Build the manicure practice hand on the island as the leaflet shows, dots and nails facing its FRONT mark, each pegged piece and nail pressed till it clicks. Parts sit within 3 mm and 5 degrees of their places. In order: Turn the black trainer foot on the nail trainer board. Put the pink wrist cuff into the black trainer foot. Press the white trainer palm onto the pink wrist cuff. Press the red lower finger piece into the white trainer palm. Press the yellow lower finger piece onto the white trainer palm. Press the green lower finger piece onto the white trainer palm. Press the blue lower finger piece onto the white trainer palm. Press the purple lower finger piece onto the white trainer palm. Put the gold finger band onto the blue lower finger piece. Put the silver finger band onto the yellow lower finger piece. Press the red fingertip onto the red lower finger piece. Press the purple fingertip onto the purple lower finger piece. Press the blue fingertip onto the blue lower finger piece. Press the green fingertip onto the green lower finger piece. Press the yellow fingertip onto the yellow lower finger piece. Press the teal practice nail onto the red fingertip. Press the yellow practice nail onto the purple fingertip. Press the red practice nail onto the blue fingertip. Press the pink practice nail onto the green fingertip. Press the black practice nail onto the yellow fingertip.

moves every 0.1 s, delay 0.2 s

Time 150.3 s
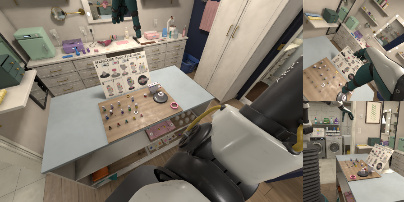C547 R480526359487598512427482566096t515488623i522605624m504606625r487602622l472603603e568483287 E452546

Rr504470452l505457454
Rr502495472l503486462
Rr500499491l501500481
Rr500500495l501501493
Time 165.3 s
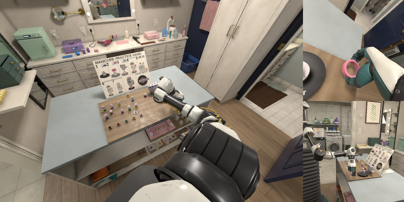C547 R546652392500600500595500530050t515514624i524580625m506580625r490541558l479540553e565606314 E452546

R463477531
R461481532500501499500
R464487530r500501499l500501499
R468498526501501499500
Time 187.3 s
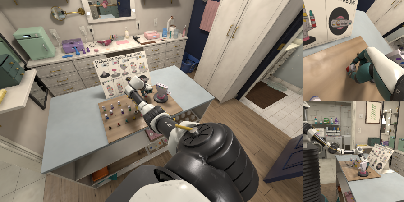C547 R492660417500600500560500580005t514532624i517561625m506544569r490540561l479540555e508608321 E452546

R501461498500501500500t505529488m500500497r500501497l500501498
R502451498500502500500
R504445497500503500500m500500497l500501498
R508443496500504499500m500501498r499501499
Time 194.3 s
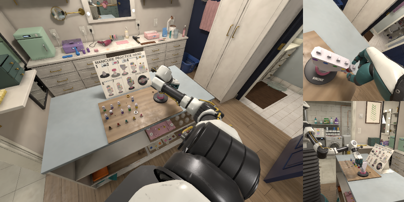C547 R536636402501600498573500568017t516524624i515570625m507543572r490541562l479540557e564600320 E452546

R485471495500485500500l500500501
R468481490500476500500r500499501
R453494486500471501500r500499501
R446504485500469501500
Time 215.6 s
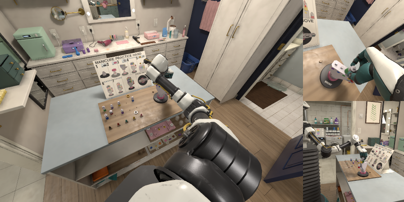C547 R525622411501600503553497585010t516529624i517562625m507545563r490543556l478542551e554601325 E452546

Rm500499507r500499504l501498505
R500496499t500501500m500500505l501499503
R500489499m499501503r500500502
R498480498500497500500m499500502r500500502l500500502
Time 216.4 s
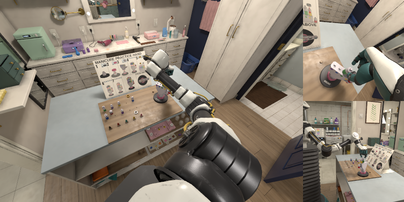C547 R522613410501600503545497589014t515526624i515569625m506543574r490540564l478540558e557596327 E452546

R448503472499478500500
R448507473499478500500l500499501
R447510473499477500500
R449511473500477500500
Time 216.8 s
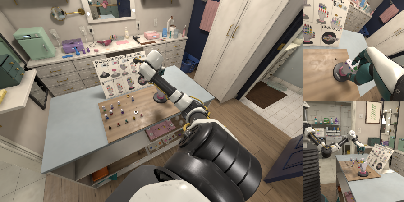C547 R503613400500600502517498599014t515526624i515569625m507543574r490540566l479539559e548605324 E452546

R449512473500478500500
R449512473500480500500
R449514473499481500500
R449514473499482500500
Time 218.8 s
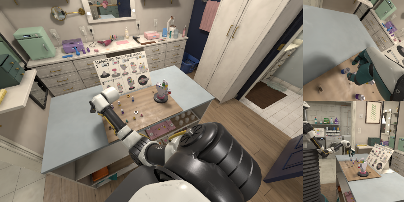C547 R427648361500600500416500554014t515526624i515569625m507543574r490540566l478539560e494623290 E452546

hold
hold
R500497499500487500500
R500497499500474500500
R500496500500466500500
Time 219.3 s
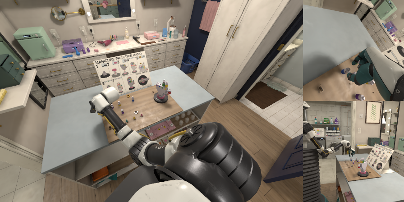C547 R427648361500600500415500553014t515526624i515569625m507543574r490540566l478539560e495623291 E452546

R500496500500465500500
R500496500500465501500
R500496499499465501500
R500497499499466500500
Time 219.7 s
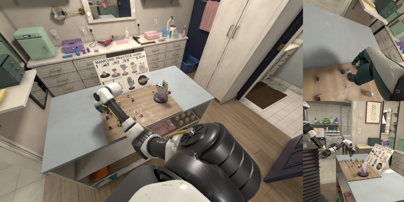C547 R427648362501600500401500517014t515526624i515569625m507543574r490540566l478539560e497620299 E452546

R500497500500467500500
R499499500500475501500
R500501500500485501500
R500501499500493500500
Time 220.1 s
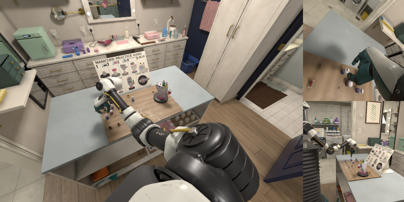C547 R427647362500600500404500471014t515526624i515569625m507543574r490540566l478539560e495613309 E452546

hold
R500498498
hold
hold
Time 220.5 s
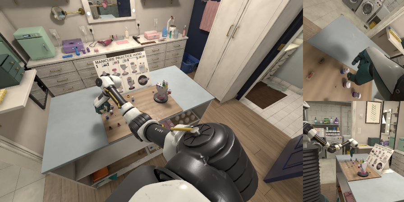C547 R427648362500600500410500457014t515526624i515569625m507543574r490540566l478539560e493609312 E452546

hold
R500498499500513500500
R500497499500526500500
R501497498500534500500
R500496498500535500500
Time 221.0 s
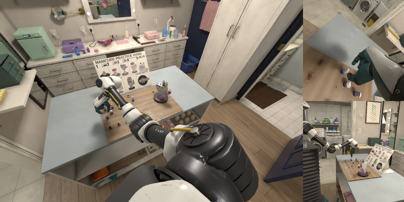C547 R427648362500600500404500472014t515526624i515569625m507543574r490540566l478539560e495613309 E452546

R500497498500535500500
R499498498501535500500
R500498498501535500500
R500498498501533500500
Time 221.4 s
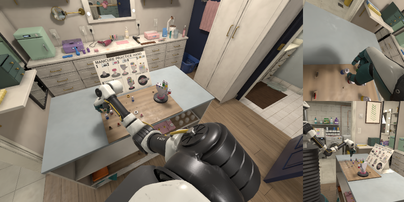C547 R427647362500600499401500514014t515526624i515569625m507543574r490540566l478539560e497619302 E452546

R500500498500525499500
R500502498500516499500
hold
R500500499501502500500
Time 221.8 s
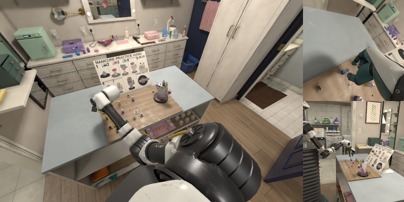C547 R427648362500600500415500552014t515526624i515569625m507543574r490540566l478539560e494623291 E452546

hold
hold
hold
hold
hold
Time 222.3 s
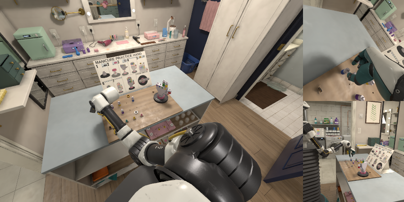C547 R427648362500600500416500554014t515526624i515569625m507543574r490540566l478539560e494623290 E452546

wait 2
R501504499
R501509499
R501516499
R500517499
R500517499
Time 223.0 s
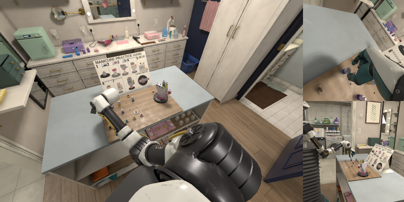C547 R427651362500600500416500554014t515526624i515569625m507543574r490540566l478539560e495623290 E452546

R500513499
R500507499
hold
hold
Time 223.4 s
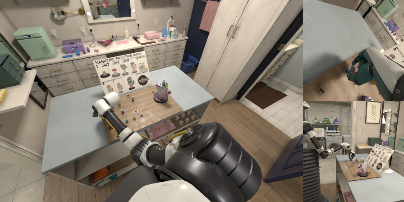C547 R427657362500600500416500554014t515526624i515569625m507543574r490540566l478539560e496624289 E452546

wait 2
Rt500504500i500496500
hold
Ri500496500
Rt500503500i500496500
Rt500503500i500496500
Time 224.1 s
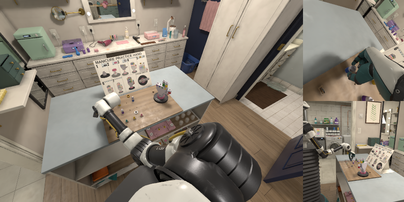C547 R427658362500600500416500554010t515529624i515565625m507543574r490540566l478539560e496624289 E452546

Rt500503500i501496500
Rt500501500i501495500
Rt501509497i502491497m500500499r500500499l501500499
Rt502520493i503481492m500500497r500500497l501500497
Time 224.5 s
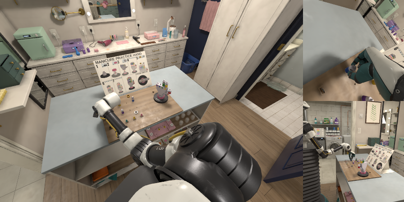C547 R427658362500600500416500554006t515531624i515562625m507543574r490540566l478539560e496624289 E452546

Rt503529488i504474487
Rm500500497r500500497l501500497
Rm500500497r500500497l501501497
R500495498i502474488m500500497
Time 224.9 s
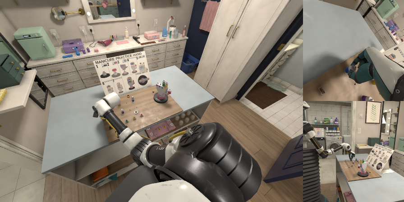C547 R427658362500600500416500554003t515533624i517560625m507543572r490540563l479539557e496624289 E452546

R500489498t505527489m500500497r500500497l500500498
R501480500500502500500t506527489m500500497l500500498
R504470502500505500500t507527489m500500497r500501497l500500498
R513465507500509500500
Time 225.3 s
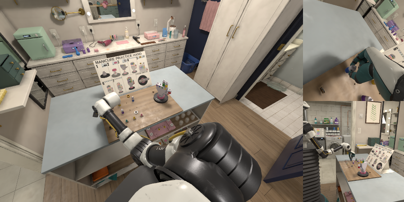C547 R427656362500600500416500554003t513533623i518560625m507543568r490540560l479540554e496624289 E452546

R527464514500512500500m500500497l500501499
R538467520500513500500
R544471523499513500500m500501498r500501499l500501499
R546474525499514499500
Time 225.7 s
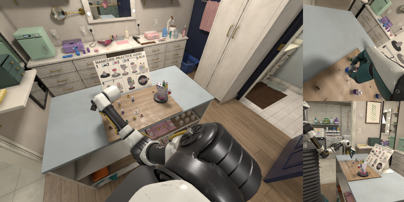C547 R434643366500600500424499564003t516533624i517560625m507543564r490541557l479540552e500624294 E452546

R546476525500515499500
R546476525500516499500m500501499r499501499l500501499
R547477525500515500500
R547479525500514500500
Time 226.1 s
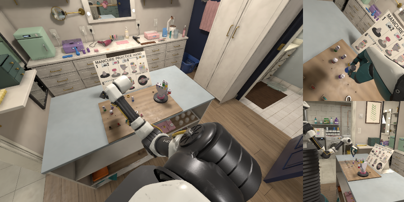C547 R449634375500600500435500576003t516533624i517560625m507544563r490542557l478541551e508623301 E452546

R547480525500513500500
R548480526500513499500
R548481526500513499500
R548482526500513500500
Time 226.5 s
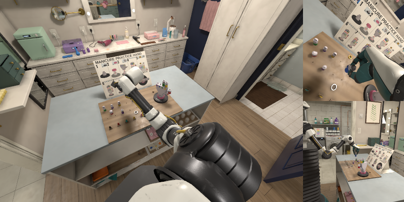C547 R470626386500600500454500589004t516533624i517560625m507545562r490542556l478542551e530617315 E452546

R548483526501514500500
R548484526501515500500
R549485527500517500500t506527488r500501500
R549486527500517500500
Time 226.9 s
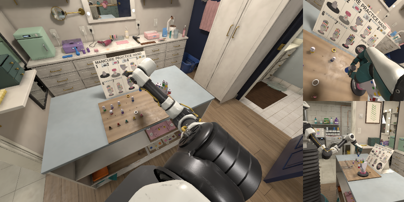C547 R487620396500600500468500595004t516533624i517560625m507545562r490542556l478542551e544609321 E452546

R549488527500516500500
R547492525501515499500
R545498524501515499500
R533506518500513500500t501526489
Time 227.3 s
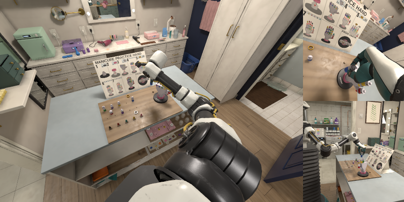C547 R506616407500600499490501600004t519534624i517560625m507545562r490543556l478542551e560595326 E452546

R519511510500510500500
R506512502500506500500
hold
hold
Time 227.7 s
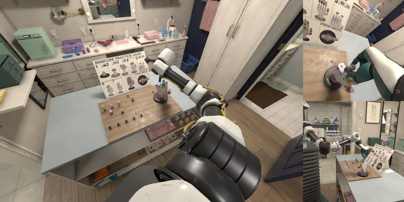C547 R520618415500600499509501600004t520534624i517560625m507545562r490543556l478542551e565590326 E452546

R500498499
hold
Rt500526489
hold
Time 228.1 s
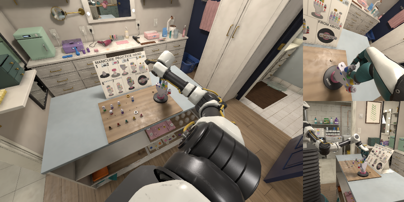C547 R520620415500600500510500600004t520534624i517560625m507545562r490543556l478542551e565591326 E452546

hold
R500500498500495499500
R500501498501489498500
R501502498501487498500
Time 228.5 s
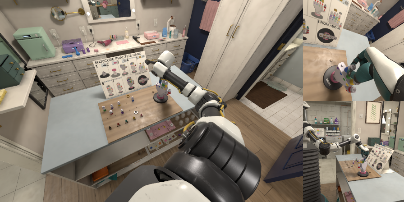C547 R520620414500600499508501600004t519534623i517560625m507545562r490543556l478542551e565590326 E452546

R501503498500489499500
R500504498500494500500t500526489
R499504498
hold
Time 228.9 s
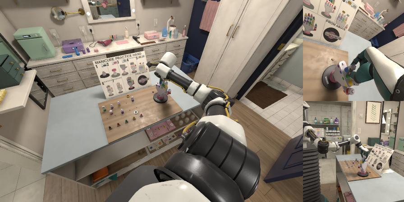C547 R521621414502600500494500600004t519534623i517560625m507545562r490543556l478542551e570586325 E452546

R500502498
hold
hold
hold
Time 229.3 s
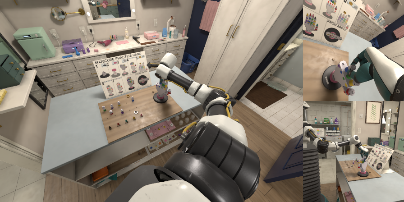C547 R521622414502600501493499600003t518534623i517560625m507545562r490543556l478542551e571586325 E452546

R499499499t499525489i504473487
R499496499
R500494498
R500491498
hold
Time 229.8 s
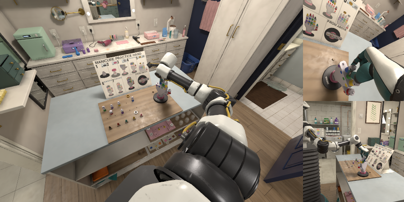C547 R520621414502600500493500600004t517534623i516560625m507545562r490543556l478542551e571586325 E452546

hold
hold
hold
hold
R499501499501505500500
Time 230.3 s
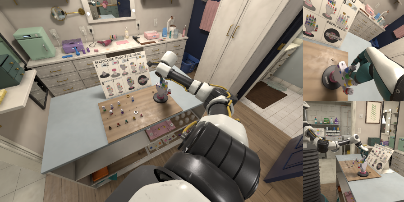C547 R521620414502600500494500600004t516534623i516560625m507545562r490543556l478542551e571584326 E452546

R498503499503509501500
R497506499503508501500
R499506499
hold
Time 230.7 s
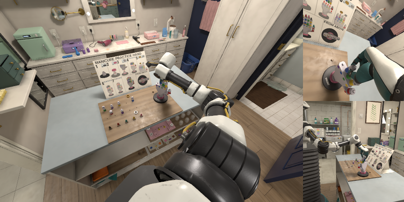C547 R520621414501600502501498600004t516534623i516560625m507545562r490543556l478542551e569587325 E452546

R500501498
hold
hold
R499500499
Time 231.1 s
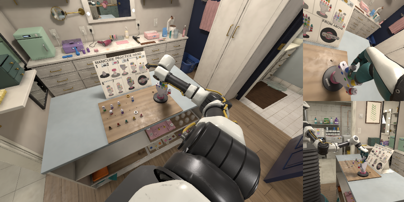C547 R520623414501600503503497600004t516534623i516560625m507545562r490543556l478542551e568590324 E452546

R499502499
R500504498
R500506498
R500509498
